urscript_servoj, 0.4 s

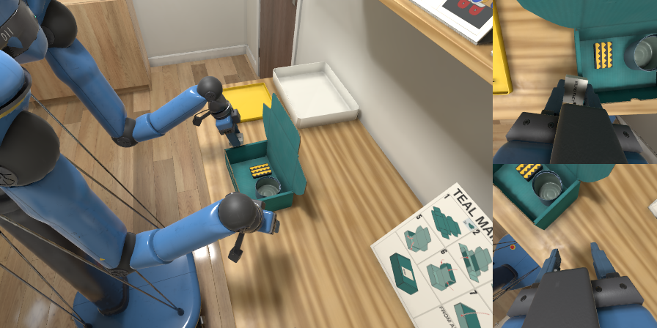R joints 14 2 125 23 -108 -60, 477 -231 145, 37 29 -88, 81 -57 15, 60. L joints -10 6 117 -1 -105 -6, 501 144 112, 31 -4 -95, -27 -96 -5, 39. Torso joints 677. Base. Camera 323 -628 867, 18 64 -75, 96 -28 -2
servoj([0.2520, 0.0339, 2.1849, 0.4074, -1.8837, -1.0557]) # right
rq_move(92) # right
servoj([-0.1787, 0.0964, 2.0479, -0.0190, -1.8317, -0.1103]) # left
rq_move(150) # left
set_torso([0.677])
set_base([0.000, 0.000, 0.0000])

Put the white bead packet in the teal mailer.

servoj([-0.3779, 0.1480, 1.9807, -0.1181, -1.8305, 0.3214]) # left
rq_move(165) # left
